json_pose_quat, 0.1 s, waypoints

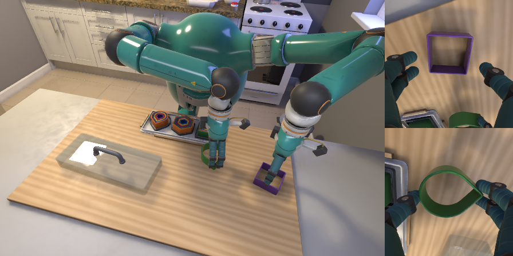R 480 118 937, 0 0 -100, 96 26 0, 74, tips 0 -47 145, 12 44 147, -12 44 147. L 495 294 942, -1 -1 -100, 94 -34 -1, 86, tips 0 52 145, 12 -51 147, -12 -51 147. Base. Camera 906 135 1424, -72 -14 -68, -23 97 4
{"right": {"position": [0.480, 0.118, 0.937], "rotation": [0.003, -0.607, -0.795, 0.000], "gripper": 0.074, "thumb": [0.000, -0.047, 0.145], "index": [0.012, 0.044, 0.147], "middle": [-0.012, 0.044, 0.147]}, "left": {"position": [0.495, 0.294, 0.942], "rotation": [0.000, 0.820, 0.573, -0.005], "gripper": 0.086, "thumb": [0.000, 0.052, 0.145], "index": [0.012, -0.051, 0.147], "middle": [-0.012, -0.051, 0.147]}, "base": [0.000, 0.000, 0.000]}

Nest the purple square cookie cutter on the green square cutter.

{"right": {"position": [0.440, 0.056, 0.957], "rotation": [0.006, -0.638, -0.770, 0.001], "gripper": 0.059, "thumb": [0.000, -0.044, 0.145], "index": [0.012, 0.041, 0.147], "middle": [-0.012, 0.041, 0.147]}, "left": {"position": [0.494, 0.292, 0.942], "rotation": [-0.002, 0.819, 0.574, -0.004]}}
